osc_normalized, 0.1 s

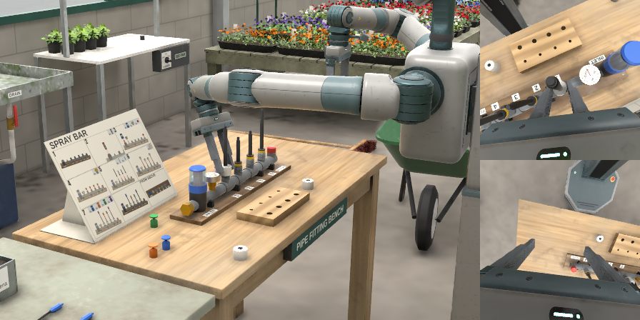R 440 -283 268, 0 0 -100, 0 100 0, 128. L 651 136 99, -40 15 -91, 34 94 0, 36. Base. Camera -353 2110 842, 41 -86 -31, -90 -44 0

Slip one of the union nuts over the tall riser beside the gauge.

[0.000, 0.000, 0.000, 0.000, 0.000, 0.000, -1.00, 0.001, 0.004, 0.000, -0.012, -0.004, -0.340, 1.00, 0.000, 0.000, 0.000]
